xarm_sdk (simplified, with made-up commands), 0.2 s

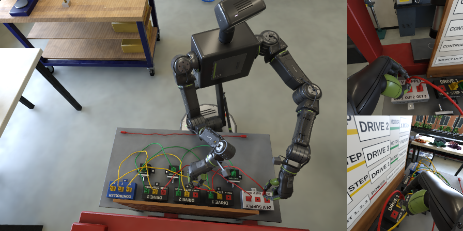R 570 -317 162, 47 -25 -85, -23 -96 16, 2, tips 15 34 124, 16 57 125, 6 45 63, -10 43 56, -22 42 51. L 679 -34 160, -5 -51 -86, -100 10 0, 0, tips 14 -37 123, 20 -59 125, 7 -45 63, -10 -43 56, -22 -42 51. Base. Camera 718 -380 1137, -47 6 -88, 26 96 -8
right.set_servo_cartesian([569.9, -317.1, 162.1, 169.4, -30.7, -8.2])
right.set_gripper_position(17)
right.move_thumb(15.4, 34.0, 124.0)
right.move_index(16.3, 56.7, 125.3)
right.move_middle(6.3, 45.1, 62.9)
right.move_ring(-10.0, 43.5, 55.5)
right.move_little(-21.9, 41.8, 50.7)
left.set_servo_cartesian([679.2, -34.5, 159.8, -179.7, -31.0, -95.8])
left.set_gripper_position(1)
left.move_thumb(14.1, -36.6, 123.4)
left.move_index(19.6, -58.8, 125.4)
left.move_middle(6.8, -44.7, 62.7)
left.move_ring(-10.2, -43.1, 56.0)
left.move_little(-22.0, -41.9, 51.0)
base.move(0.0, 0.0, 0.0)

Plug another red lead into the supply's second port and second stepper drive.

right.set_servo_cartesian([582.1, -315.5, 134.6, 175.1, -36.6, -16.9])
right.set_gripper_position(0)
right.move_thumb(17.4, 48.0, 120.0)
right.move_index(18.3, 43.7, 121.3)
right.move_middle(6.2, 45.1, 62.8)
right.move_ring(-10.2, 43.7, 55.3)
right.move_little(-21.2, 40.9, 51.6)
left.set_servo_cartesian([689.9, -38.6, 133.4, -179.8, -37.4, -94.8])
left.set_gripper_position(0)
left.move_thumb(19.8, -55.7, 116.3)
left.move_index(19.7, -39.0, 117.1)
left.move_middle(6.8, -44.5, 63.0)
left.move_ring(-10.8, -42.6, 55.5)
left.move_little(-21.6, -41.9, 51.0)
base.move(0.0, 0.1, 0.0)
